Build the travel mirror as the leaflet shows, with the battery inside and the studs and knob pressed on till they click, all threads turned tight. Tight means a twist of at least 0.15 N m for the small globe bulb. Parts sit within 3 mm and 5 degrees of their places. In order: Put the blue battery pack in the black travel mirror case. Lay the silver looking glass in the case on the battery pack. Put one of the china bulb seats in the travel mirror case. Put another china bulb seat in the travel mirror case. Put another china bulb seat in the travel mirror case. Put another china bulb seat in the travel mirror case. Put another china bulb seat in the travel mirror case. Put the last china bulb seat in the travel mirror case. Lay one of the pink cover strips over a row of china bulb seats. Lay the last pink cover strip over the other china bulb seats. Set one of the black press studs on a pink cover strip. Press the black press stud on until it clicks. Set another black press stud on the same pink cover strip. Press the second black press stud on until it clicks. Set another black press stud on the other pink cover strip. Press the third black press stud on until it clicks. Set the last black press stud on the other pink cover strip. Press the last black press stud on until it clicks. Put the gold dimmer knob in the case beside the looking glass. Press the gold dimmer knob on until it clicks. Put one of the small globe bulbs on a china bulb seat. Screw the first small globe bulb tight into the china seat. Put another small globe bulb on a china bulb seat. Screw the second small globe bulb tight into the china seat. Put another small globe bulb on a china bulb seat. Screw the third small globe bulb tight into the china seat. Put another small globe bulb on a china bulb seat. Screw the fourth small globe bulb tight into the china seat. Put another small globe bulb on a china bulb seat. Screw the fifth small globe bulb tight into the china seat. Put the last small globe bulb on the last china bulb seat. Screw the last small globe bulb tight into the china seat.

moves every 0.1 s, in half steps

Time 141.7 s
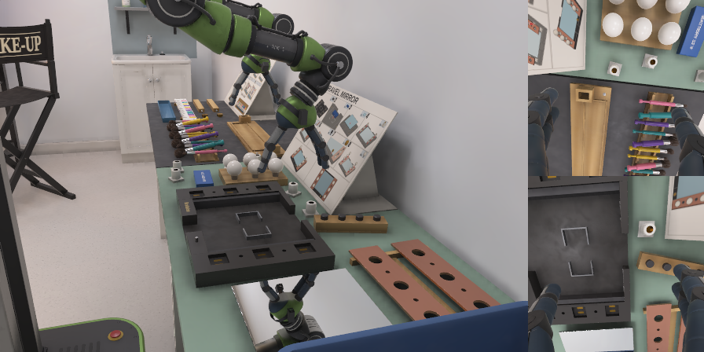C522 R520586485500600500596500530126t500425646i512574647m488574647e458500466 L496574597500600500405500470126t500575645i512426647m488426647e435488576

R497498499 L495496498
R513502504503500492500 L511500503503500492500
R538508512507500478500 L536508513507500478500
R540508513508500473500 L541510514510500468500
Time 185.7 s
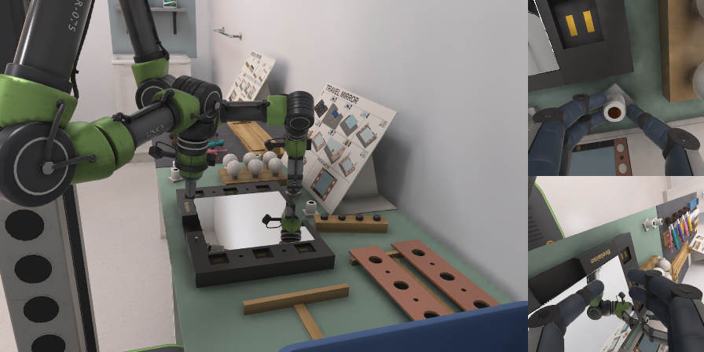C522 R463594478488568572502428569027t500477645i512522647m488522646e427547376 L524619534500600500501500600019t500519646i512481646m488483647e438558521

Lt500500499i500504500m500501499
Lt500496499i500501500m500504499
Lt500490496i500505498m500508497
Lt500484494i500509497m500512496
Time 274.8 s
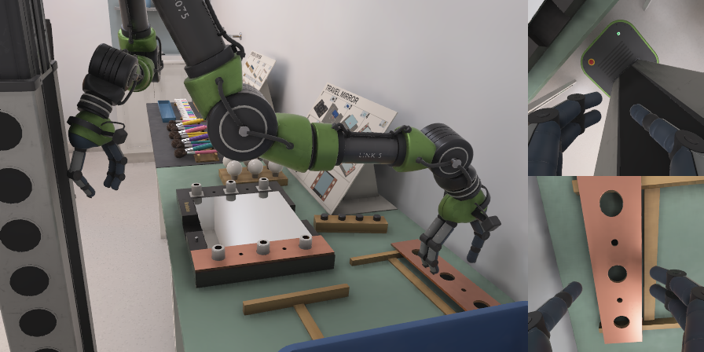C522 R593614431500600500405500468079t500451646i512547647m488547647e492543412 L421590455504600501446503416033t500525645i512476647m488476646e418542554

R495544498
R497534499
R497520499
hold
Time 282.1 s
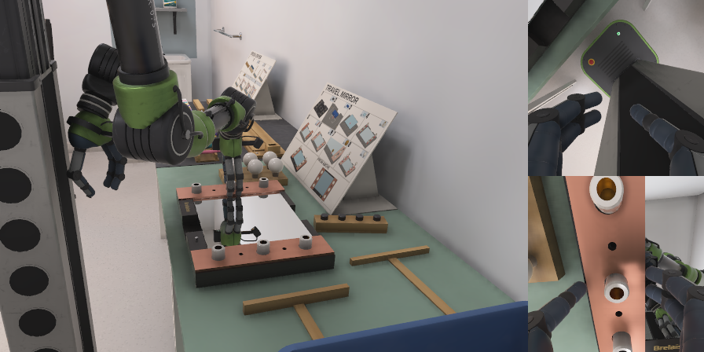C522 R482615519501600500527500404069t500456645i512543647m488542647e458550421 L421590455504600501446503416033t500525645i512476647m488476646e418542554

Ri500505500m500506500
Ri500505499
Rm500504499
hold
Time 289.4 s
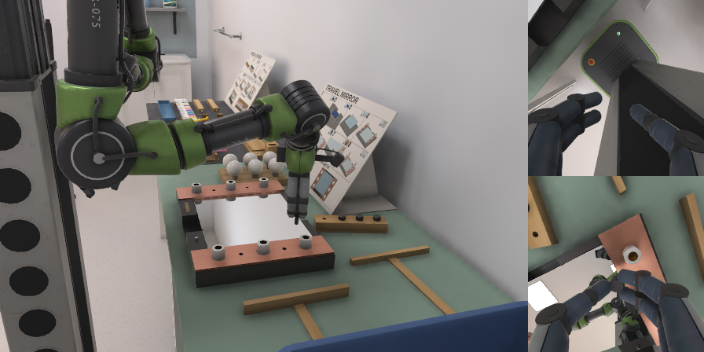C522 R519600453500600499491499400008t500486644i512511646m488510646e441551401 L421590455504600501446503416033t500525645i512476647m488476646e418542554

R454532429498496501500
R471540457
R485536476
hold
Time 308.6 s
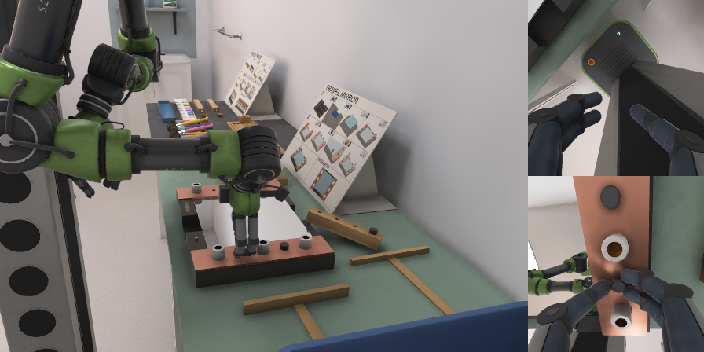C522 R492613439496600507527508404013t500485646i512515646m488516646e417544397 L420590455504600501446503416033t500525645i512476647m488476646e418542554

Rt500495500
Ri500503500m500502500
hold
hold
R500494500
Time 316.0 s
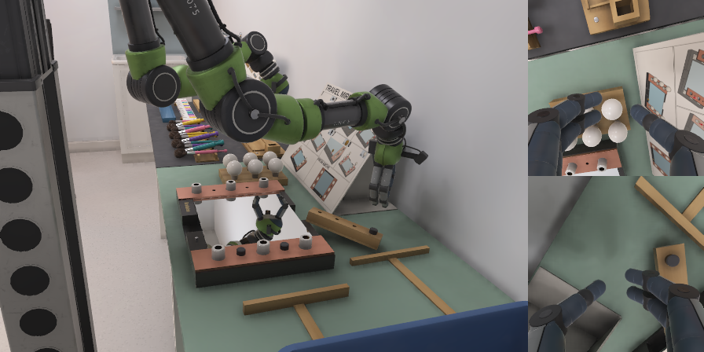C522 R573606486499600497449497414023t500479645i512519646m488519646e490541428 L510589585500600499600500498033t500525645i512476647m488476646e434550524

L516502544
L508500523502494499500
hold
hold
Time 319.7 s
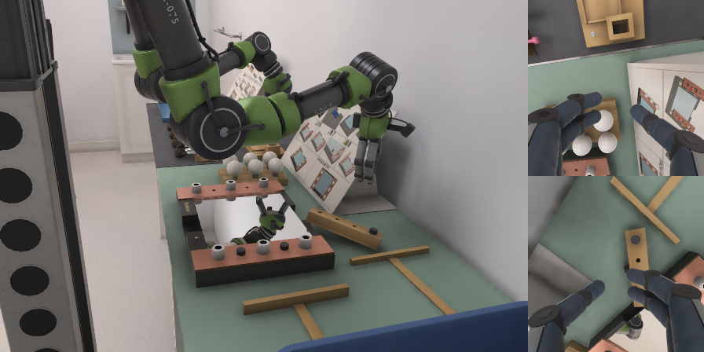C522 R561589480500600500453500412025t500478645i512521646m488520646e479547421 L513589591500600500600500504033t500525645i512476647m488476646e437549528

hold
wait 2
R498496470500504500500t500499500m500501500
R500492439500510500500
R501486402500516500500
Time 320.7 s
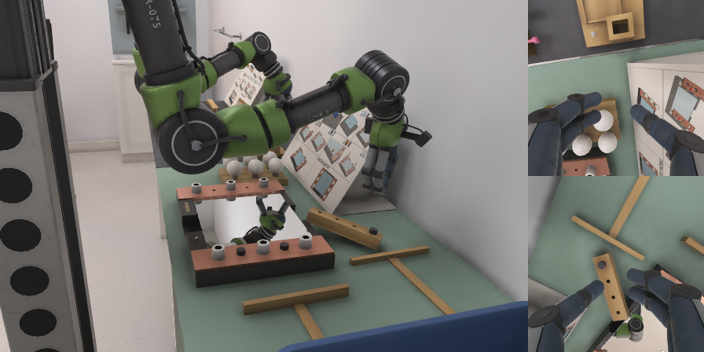C522 R562586454500600501438500422026t500478645i512521646m488521646e471550413 L513589591500600500600500504033t500525645i512476647m488476646e437549528

R504492335500542500500
R504496335498544501500
R504500335498544501500
R504506335498544501500
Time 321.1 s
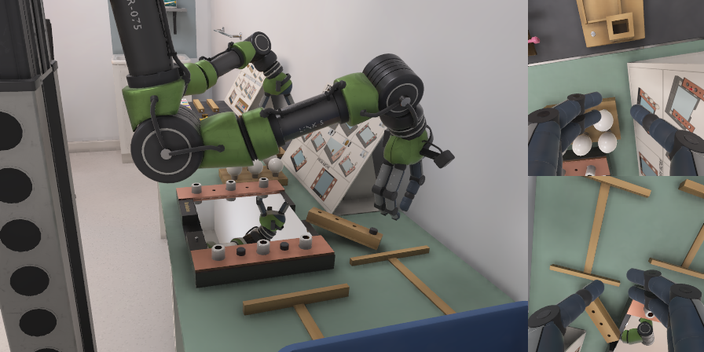C522 R563585426500600501420501440026t500478645i512521646m488521646e466551408 L513589591500600500600500504033t500525645i512476647m488476646e437549528

R503510338498542501500
R503512347497538499500
R503514359497532499500
R503514376497526499500
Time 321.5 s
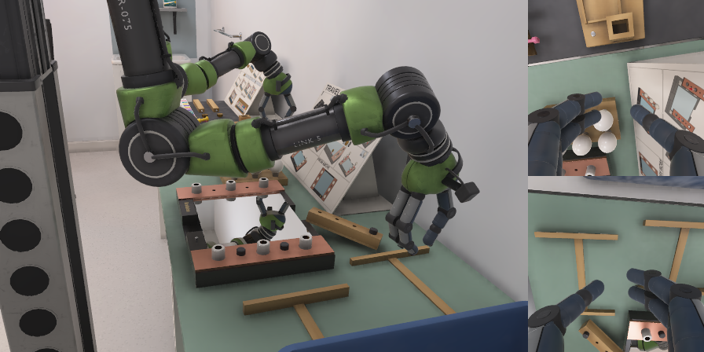C522 R564587400500600501409500459026t500478645i512521646m488521646e465551405 L513589591500600500600500504033t500525645i512476647m488476646e437549528

R502512395498520501500
R502508418498516501500
R500506439
R500504462497506499500
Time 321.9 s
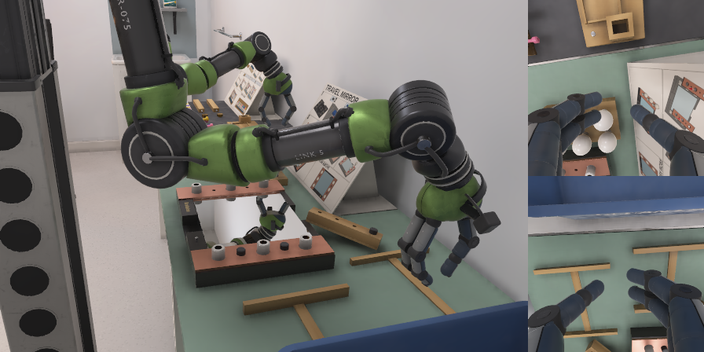C522 R565589385499600501405500469026t500478645i512521646m488521646e467551402 L513589591500600500600500504033t500525645i512476647m488476646e437549528

hold
hold
hold
hold
hold
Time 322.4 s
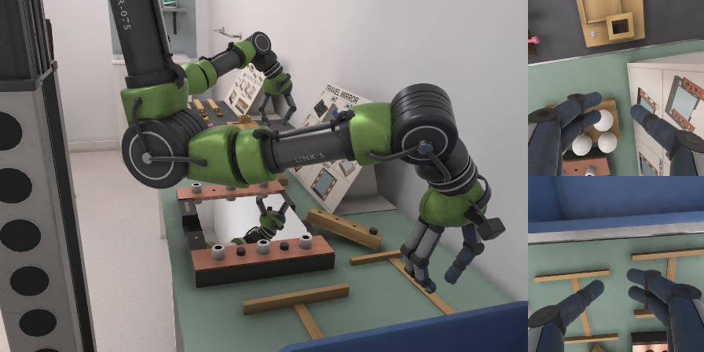C522 R565589382500600500405500470026t500478645i512521646m488521646e467551402 L513589591500600500600500504033t500525645i512476647m488476646e437549528

hold
R498498501
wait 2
R496498527501496502500t500491500i500509500m500509500
R491498557502490504500t500485500i500515500m500515500
R487498592503480505500t500487500
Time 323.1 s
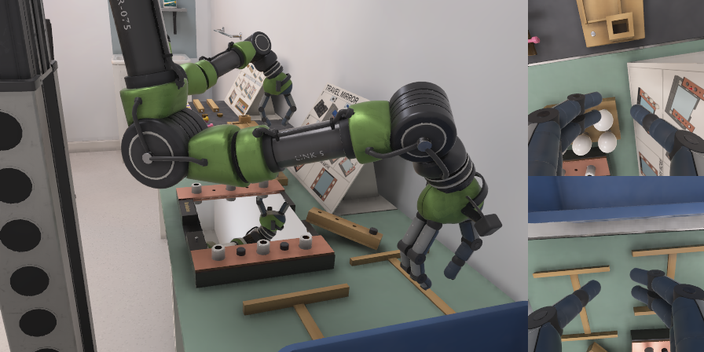C522 R564589386499600500405499468040t500471645i512527646m488528647e467551403 L513589591500600500600500504033t500525645i512476647m488476646e437549528

R484498617501474506500
R481500636502466508500
R479502649503460510500
R480506655505454513500
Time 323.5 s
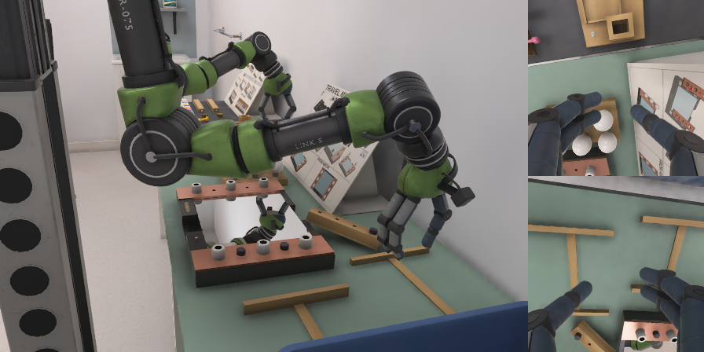C522 R561589408494600500413495451055t500463645i512535646m488536646e465551406 L513589591500600500600500504033t500525645i512476647m488476646e437549528

R479508658505452513500
R479514658506450515500
R479520658505450513500
R480526655505452513500
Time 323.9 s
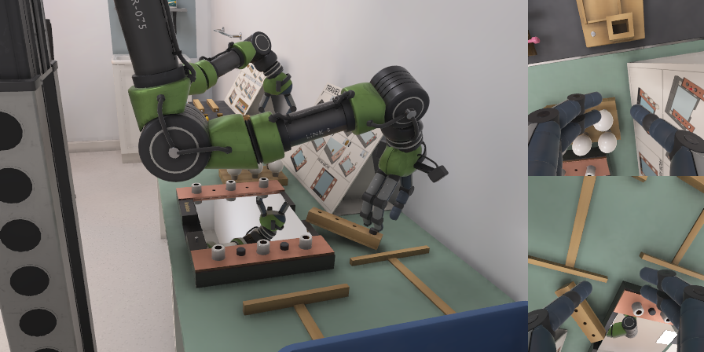C522 R558592435486599499431489429055t500463645i512536646m488536646e470550409 L513589591500600500600500504033t500525645i512476647m488476646e437549528

R479532653505454513500
R480534643506460511500
R482536629505464509500
R485536609504472507500
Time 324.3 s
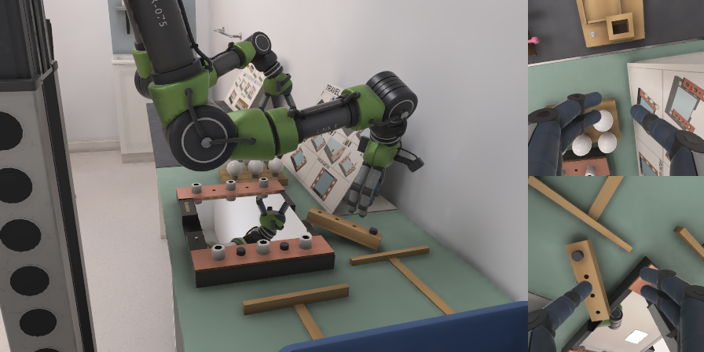C522 R555598459480598496452486414055t500463645i512536646m488536646e477548415 L513589591500600500600500504033t500525645i512476647m488476646e437549528

R488538590504480507500
R490538564505488504500
R494536541
R497524520502498499500
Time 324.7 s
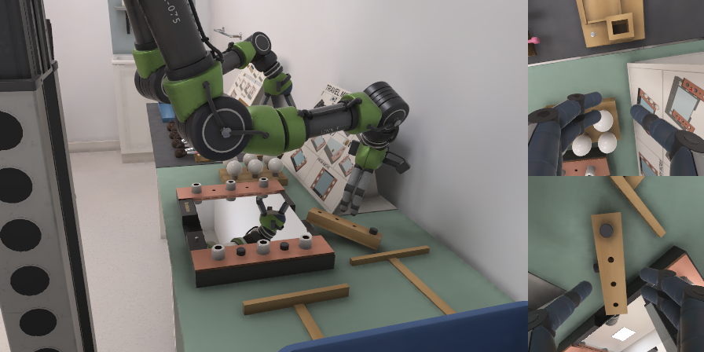C522 R553604472477597495460486409055t500463645i512536646m488536646e481546420 L513589591500600500600500504033t500525645i512476647m488476646e437549528

hold
R498502501
hold
hold
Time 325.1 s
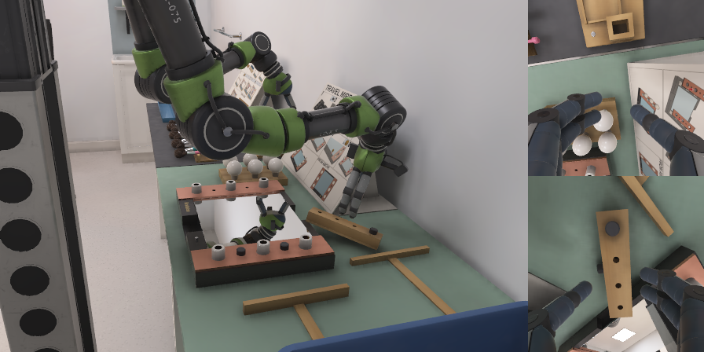C522 R553606474478597495461486409055t500463645i512536646m488536646e481546421 L513589591500600500600500504033t500525645i512476647m488476646e437549528

hold
R495514496
R493530495
R489544492
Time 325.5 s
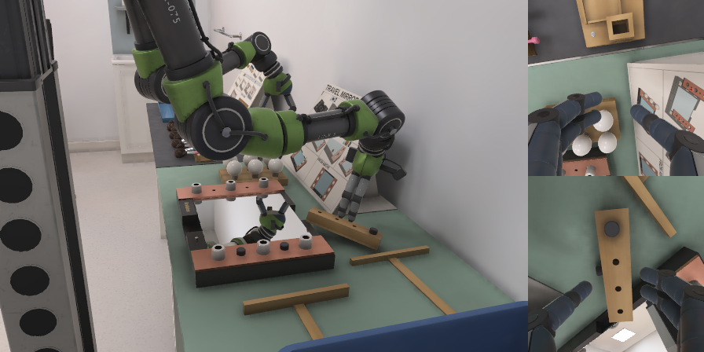C522 R552609473478597495461486409055t500463645i512536646m488536646e481546421 L513589591500600500600500504033t500525645i512476647m488476646e437549528

R489548492
R489542492
R492534493
hold
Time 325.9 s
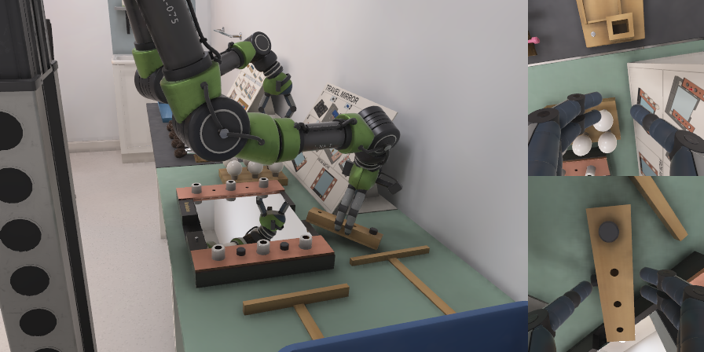C522 R551616472478597495461486409055t500463645i512536646m488536646e480547420 L513589591500600500600500504033t500525645i512476647m488476646e437549528

R496508497
hold
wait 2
Rt500504500i500496500m500496500
Rt500505500i500495500m500495500
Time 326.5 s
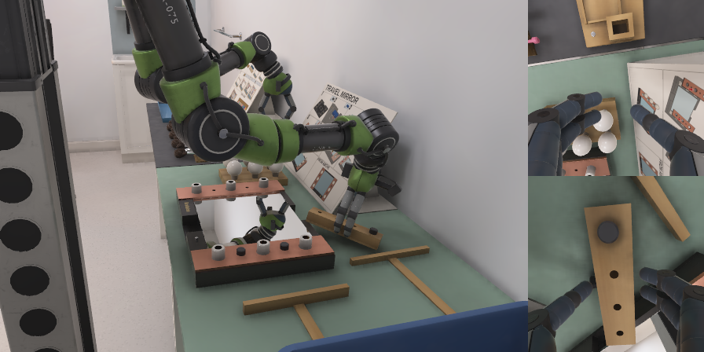C522 R551617472478597495461487409052t500465645i512534646m488535646e480547420 L513589591500600500600500504033t500525645i512476647m488476646e437549528

Rt500505500
Rt500505500i500495500m500495500
Rt500505500i500495500m500495500
Rt500505500m500495500
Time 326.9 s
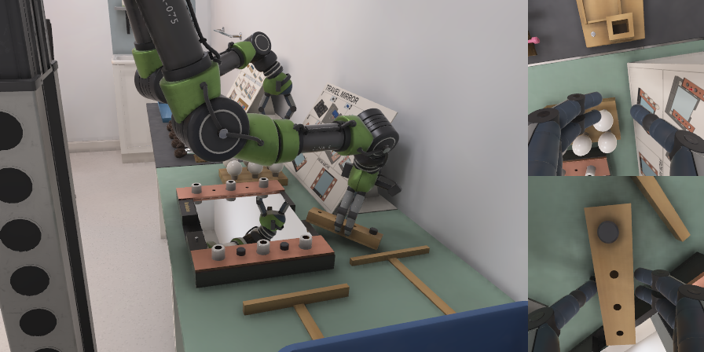C522 R551617472478597495461487409041t500471645i512528646m488529647e480547420 L513589591500600500600500504033t500525645i512476647m488476646e437549528

Rt500505500i500495500m500495500
Rt500505500i500495500m500495500
Rt500501500i500499500m500499500
Rt500506498i500496499m500496499
Rt500512496i500492498m500492498
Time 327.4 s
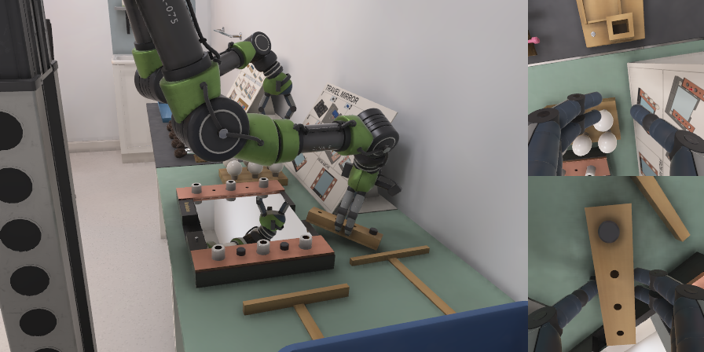C522 R551617472478597495460487409037t500473646i512527647m488527647e480547420 L513589591500600500600500504033t500525645i512476647m488476646e437549528

Rt500516495i500489497m500488497
R499496498i500488497
R500484500i500487497m500487497
R501470502
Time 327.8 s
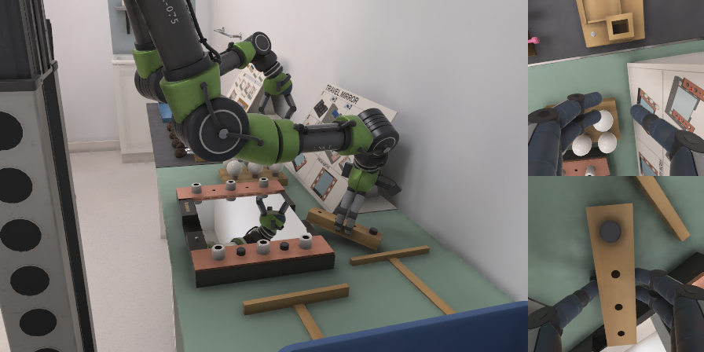C522 R551616472478597495461487409035t500475645i512527647m488526647e480547420 L513589591500600500600500504033t500525645i512476647m488476646e437549528

R509466513502496495500
R517472525503490489500
R525486534505486484500
R529496539506482481500
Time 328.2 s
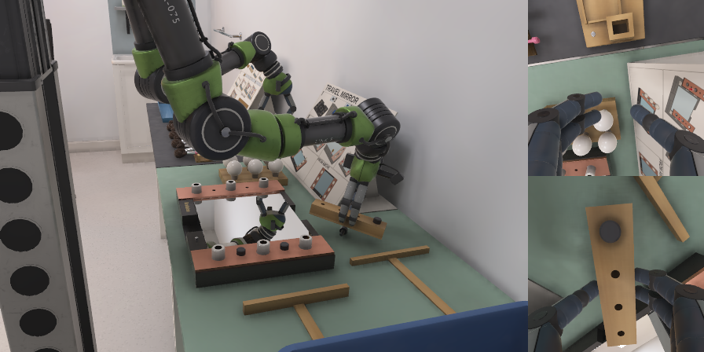C522 R553612476483598496464490407035t500475645i512526647m488526647e481546421 L513589591500600500600500504033t500525645i512476647m488476646e437549528

R530506541507482478500
R530512541507482478500
R527522535508484480500
R525528530505488484500
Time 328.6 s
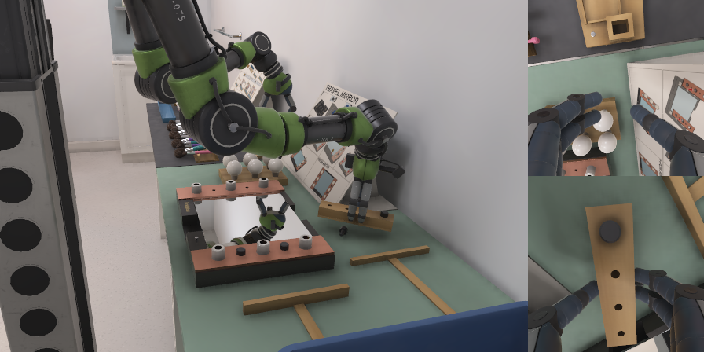C522 R559614483495600498473497404035t500475645i512526647m488526647e483545424 L513589591500600500600500504033t500525645i512476647m488476646e437549528

R519530524504492491500
R514528518502496495500
R507518510
hold
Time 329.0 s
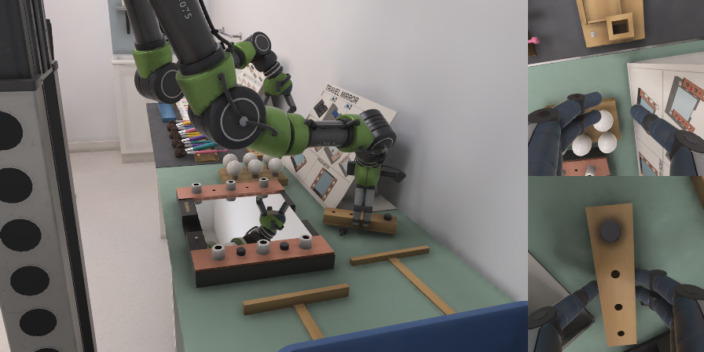C522 R562619487499600499477499403035t500475645i512526647m488526647e486544426 L513589591500600500600500504033t500525645i512476647m488476646e437549528

hold
hold
hold
R500500500499500498500
